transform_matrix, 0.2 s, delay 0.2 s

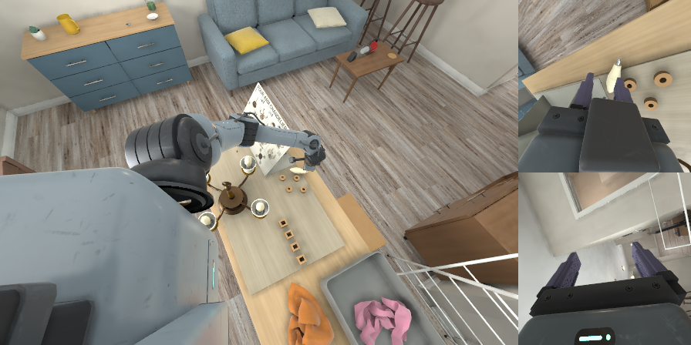R 579 -395 1560, 98 -5 18, 18 24 -95, 94. L 457 531 914, 11 33 -94, -24 -91 -34, 40. Base. Head 85 63. Camera 165 62 1802, 4 44 -89, 100 -9 0
right matrix: -0.009 0.184 0.983 0.579 -0.969 0.241 -0.054 -0.395 -0.247 -0.953 0.176 1.560; gripper: 0.094
left matrix: 0.964 -0.241 0.109 0.457 -0.264 -0.908 0.325 0.531 0.021 -0.343 -0.939 0.914; gripper: 0.040
base: 0.000 0.000 0.000
head: 1.483 1.108

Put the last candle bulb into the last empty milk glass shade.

right matrix: -0.009 0.184 0.983 0.579 -0.969 0.241 -0.054 -0.396 -0.247 -0.953 0.177 1.560
left matrix: 0.964 -0.240 0.115 0.456 -0.265 -0.904 0.336 0.528 0.024 -0.355 -0.935 0.912
head: 1.481 1.108
